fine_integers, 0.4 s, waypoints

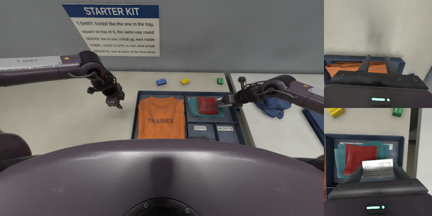R 452 -390 116, 35 4 -94, 10 -99 0, 84. L 425 235 150, 8 1 -100, 100 -3 8, 44. Base. Head 0 63. Camera 118 -1 693, 45 0 -89, 0 -100 0
45195,-38998,11604,-30671,-1591,-5503,8431,42461,23478,15027,22158,21561,949,4352,0,0,0,-10,10999

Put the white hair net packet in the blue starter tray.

29696,-40193,8589,-30922,148,-5501,8312,42482,23491,15012,22157,21559,950,4352,-2,-1,-2,7,10994
